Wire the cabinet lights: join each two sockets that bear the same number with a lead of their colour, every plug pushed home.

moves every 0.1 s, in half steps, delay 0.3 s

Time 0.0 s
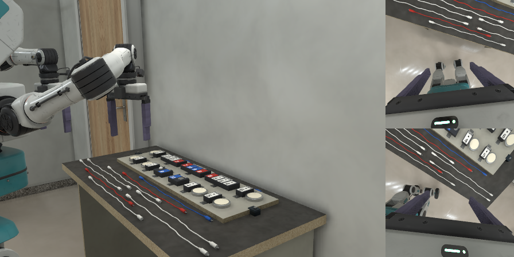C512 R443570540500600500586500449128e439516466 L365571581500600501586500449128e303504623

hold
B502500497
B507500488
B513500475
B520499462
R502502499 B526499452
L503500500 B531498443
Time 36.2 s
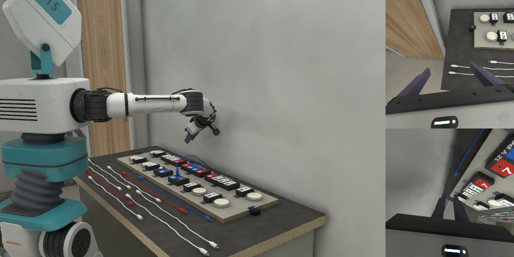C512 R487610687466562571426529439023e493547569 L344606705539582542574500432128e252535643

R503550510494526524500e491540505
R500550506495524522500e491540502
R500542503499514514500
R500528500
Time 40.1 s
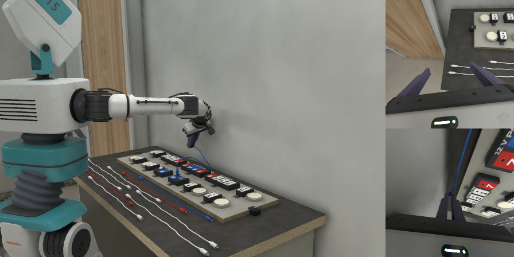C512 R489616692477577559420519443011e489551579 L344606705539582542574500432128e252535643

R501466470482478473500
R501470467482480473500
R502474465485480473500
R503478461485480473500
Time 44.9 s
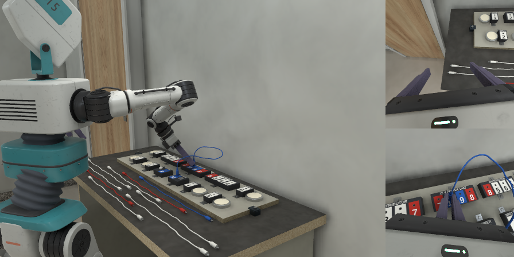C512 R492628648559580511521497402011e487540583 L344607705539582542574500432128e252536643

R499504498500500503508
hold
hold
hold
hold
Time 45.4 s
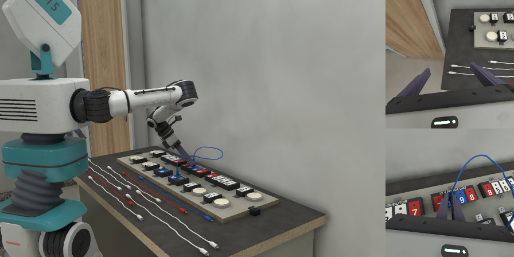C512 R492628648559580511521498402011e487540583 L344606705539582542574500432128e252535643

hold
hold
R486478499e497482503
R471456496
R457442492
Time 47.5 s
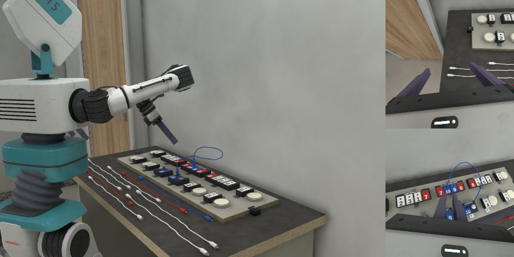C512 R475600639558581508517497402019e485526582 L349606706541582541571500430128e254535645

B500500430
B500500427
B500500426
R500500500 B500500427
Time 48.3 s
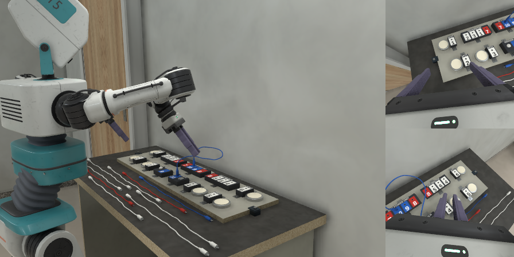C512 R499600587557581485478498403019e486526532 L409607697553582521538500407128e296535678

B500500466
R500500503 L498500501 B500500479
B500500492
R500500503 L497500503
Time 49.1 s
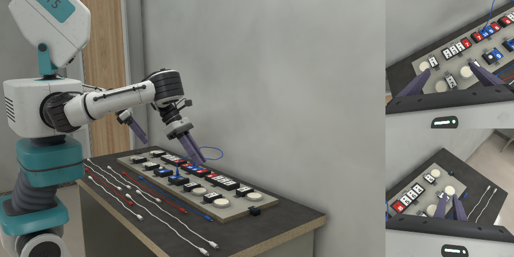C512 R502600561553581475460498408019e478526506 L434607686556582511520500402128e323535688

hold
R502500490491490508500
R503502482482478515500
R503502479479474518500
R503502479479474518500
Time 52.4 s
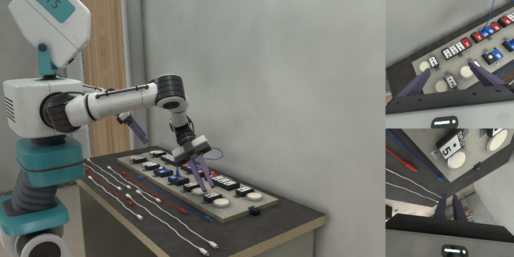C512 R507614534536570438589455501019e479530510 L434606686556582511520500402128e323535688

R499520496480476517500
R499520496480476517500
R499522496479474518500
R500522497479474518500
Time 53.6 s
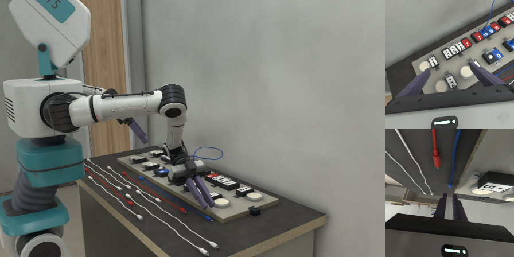C512 R507629532547557433582500557019e480538523 L434607686556582511520500402128e323536688

hold
R500500500
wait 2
R499518498
R496532498
R496532498
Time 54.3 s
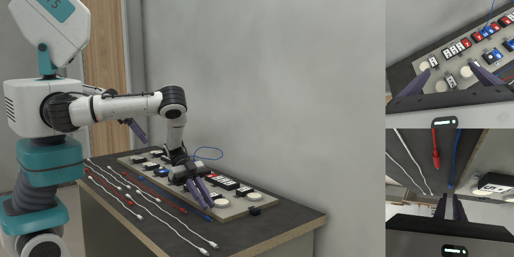C512 R507629532547557433582500557019e480539522 L434606686556582511520500402128e323535688

R499524498e502522499
R500518500e501524492
R500518500e500522494
Re500512497
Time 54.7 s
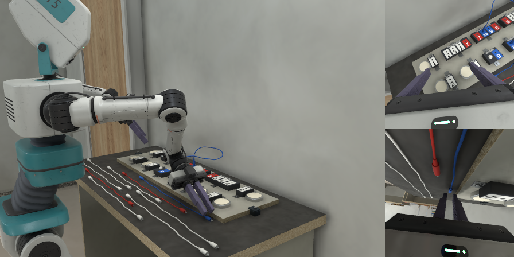C512 R506633531547557432582500557019e480543524 L434606686556582511520500402128e323535688

R500504500
hold
R500500500500500500481
R500500500
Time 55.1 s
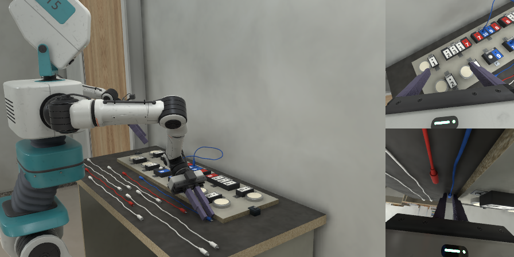C512 R506637531547557432582500557019e480547523 L434607686556582511520500402128e323536688

hold
hold
hold
hold
hold
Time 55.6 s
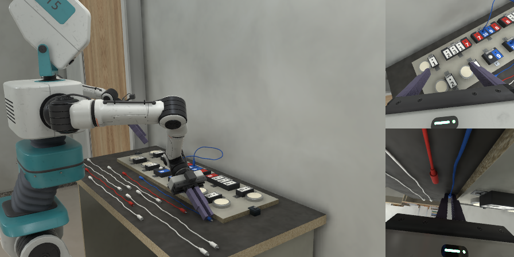C512 R506637531547557432582500557011e480547523 L434606686556582511520500402128e323536688

hold
R500466500504504499500
R500432503510506499500
R499416508520512502500
R500412516527516501500
R499414527531518500500e492444450
R497420539531518500500e490452464
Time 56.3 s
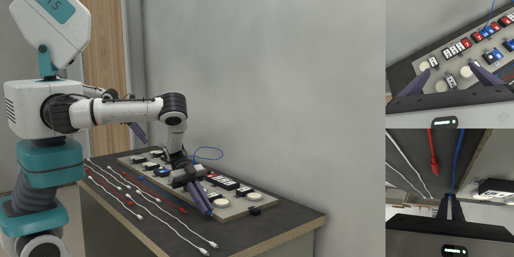C512 R506630532546560434583497555011e480542518 L434606686556582511520500402128e323536688

R497432555531518500500e491464484
R497444568531518500500
R496460579531518500500
R495472585533518501500
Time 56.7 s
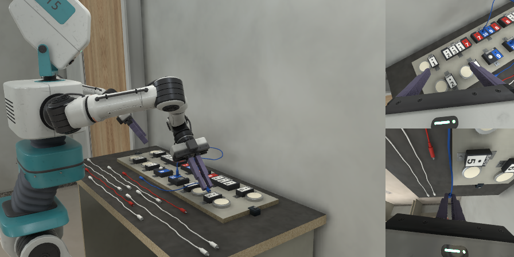C512 R506611537537574444590487543011e479530507 L434606686556582511520500402128e323536688

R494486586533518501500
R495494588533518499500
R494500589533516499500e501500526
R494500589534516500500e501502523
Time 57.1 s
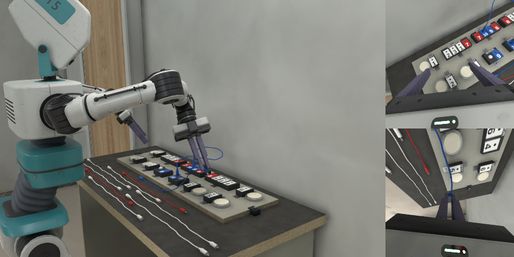C512 R505602554530586459594479525011e478526509 L434606686556582511520500402128e323536688

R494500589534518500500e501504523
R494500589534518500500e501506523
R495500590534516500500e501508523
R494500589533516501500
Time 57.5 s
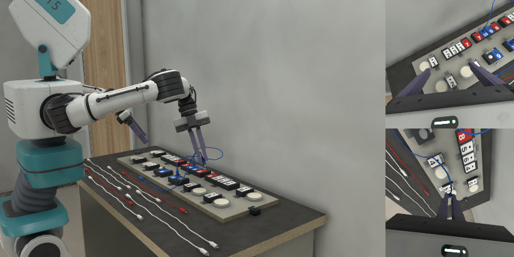C512 R503601573526594477597475507011e478527515 L434606686556582511520500402128e323536688

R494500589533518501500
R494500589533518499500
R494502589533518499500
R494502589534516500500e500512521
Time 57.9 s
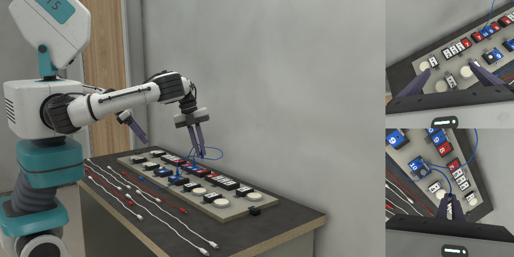C512 R502601593523597497596477488012e478528520 L434606686556582511520500402128e323536688

R494506589534516500500e498510520
R494510589533518499500
R494518586533518499500
R493530582534516500500
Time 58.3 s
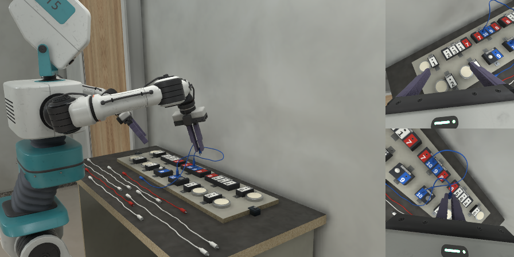C512 R500601610524596515594481471011e478531526 L434606686556582511520500402128e323536688

R494550568534516500500
R497566552531516500500
R498572528520510499500
R498568510e498532504
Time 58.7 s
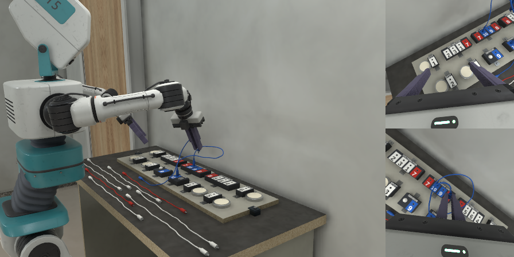C512 R499605631528589537588492454011e478537532 L434606686556582511520500402128e323536688

R498546501503500500500
R500522500
R503508497
hold
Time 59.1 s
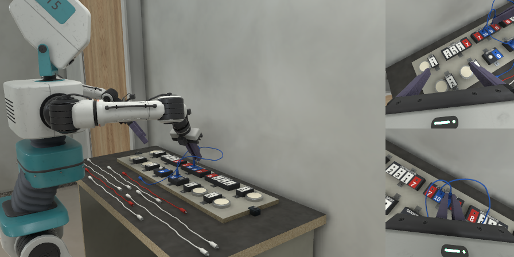C512 R498618639531582548584499446011e478547534 L434606686556582511520500402128e323536688

hold
hold
hold
hold
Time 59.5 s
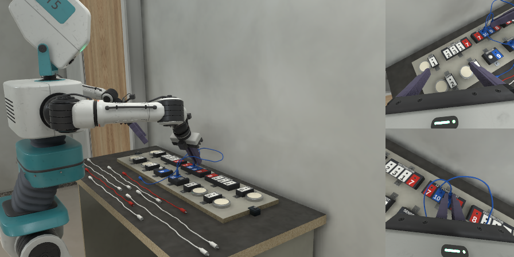C512 R498623639531582548584500446011e478548534 L434606686556582511520500402128e323536688

hold
hold
hold
R500500500511500491500
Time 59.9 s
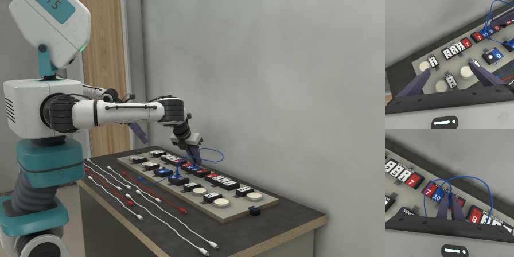C512 R498623639531582548584500446011e478548534 L434606686556582511520500402128e323536688

R500500500524500485500
R500502500528500484500
R500498500527500485500
R498498501519500489500
R500498503510500494500
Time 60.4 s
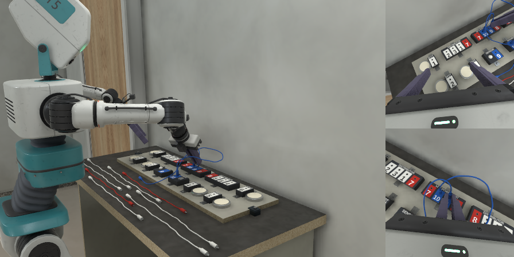C512 R498623639536576555584499446011e478550530 L434606686556582511520500402128e323536688

R500498503505500496500
R500500500
hold
hold
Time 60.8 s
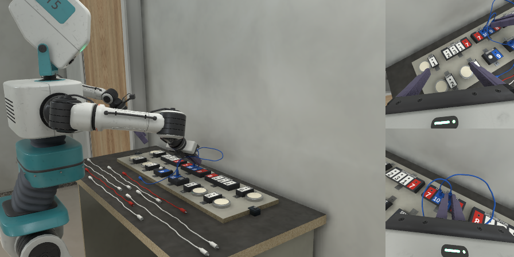C512 R498623639541564565584501446011e479557524 L434606686556582511520500402128e323536688

hold
R502506499
R502514499
R500520500
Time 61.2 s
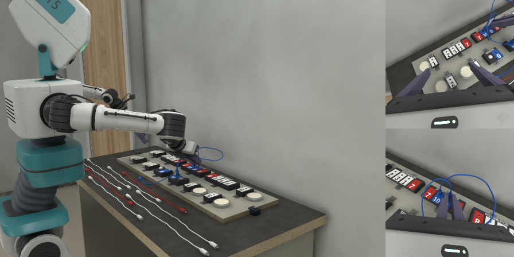C512 R498623639542563565584500446011e479558524 L434606686556582511520500402128e323536688

R500522500
R500522497e498508501
R499528496e498510504
R498536494e497514503
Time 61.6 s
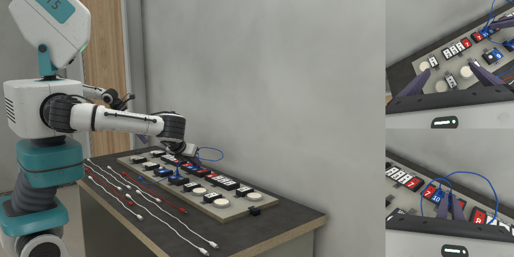C512 R498625639542563566584500446011e478559524 L434606686556582511520500402128e323536688

R496542493e497514503
R496536493
R496534493
R499520496
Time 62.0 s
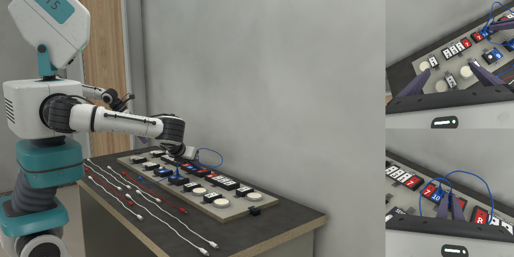C512 R498627639543561567584500446011e478561524 L434606686556582511520500402128e323536688

R502508499
R500504500
hold
hold
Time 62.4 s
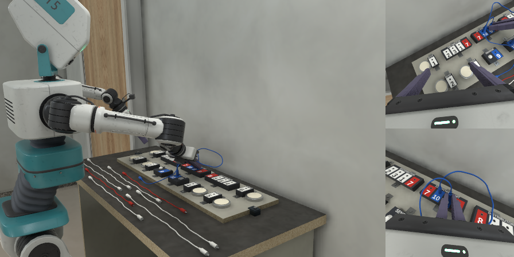C512 R498627639542561567584500446011e478561524 L434606686556582511520500402128e323536688

hold
R500504497498500501510
R500504497498500501508
hold
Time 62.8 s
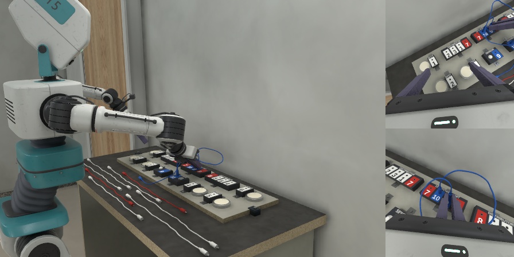C512 R498627639542563566584500446011e478560524 L434606686556582511520500402128e323536688

hold
hold
hold
hold
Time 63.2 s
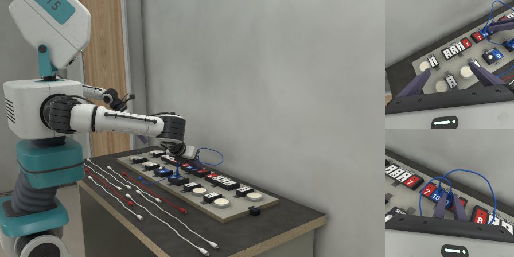C512 R498628639542563565584500446021e478560524 L434606686556582511520500402128e323536688

hold
hold
hold
hold
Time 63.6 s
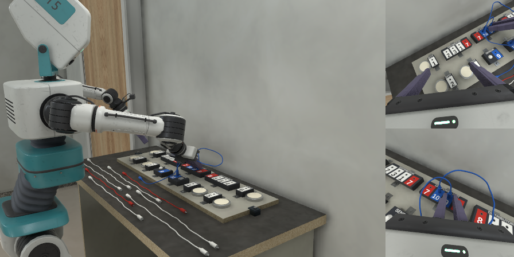C512 R498628639542563565584500446019e478560524 L434606686556582511520500402128e323536688

R485478479
R471456456501502502500
R471454454502508512500
R476464462502516524500
R480468470502520530500e505468478
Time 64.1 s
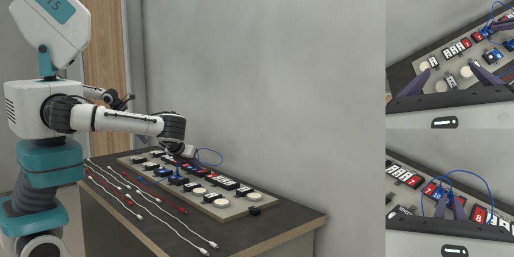C512 R496625636542563565584500446019e479559522 L434607686556582511520500402128e323536688

R480470470503520531500
R480470470503522531500
R477472472503522531500
R474472475501520533500
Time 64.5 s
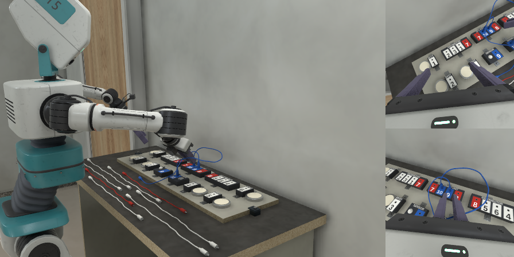C512 R491617628538568562577513438019e480554515 L434606686556582511520500402128e323536688

R472472479503520531500
R467474483503520531500
R464478486503520531500
R463480490502520530500
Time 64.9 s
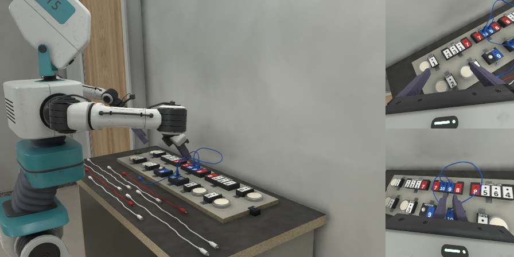C512 R486611622531575558561531427019e480550510 L434606686556582511520500402128e323536688

R459482495502522530500
R457484499503522531500
R456486500503520531500e501492504
R455488506503520531500
